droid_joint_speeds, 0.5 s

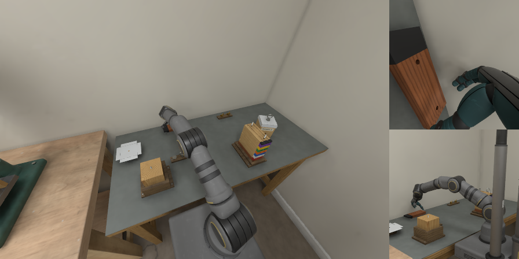R joints -11 56 -4 55 -43 39 22, 702 3 52, 3 -53 -85, 100 7 0, 72, tips 12 -3 104, 18 81 105, 4 82 105. Torso joints 474. Base. Camera 18 131 631, 68 -24 -69, -34 -94 0

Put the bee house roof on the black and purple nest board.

[0.01, 0.08, -0.05, 0.02, -0.03, -0.09, 0.08, 0.11, 0.000, 0.000, 0.000, 0.000, 0.000, 0.000, 0.000, 0.000, 0.000, 0.000, 0.000, 0.000, 0.000]
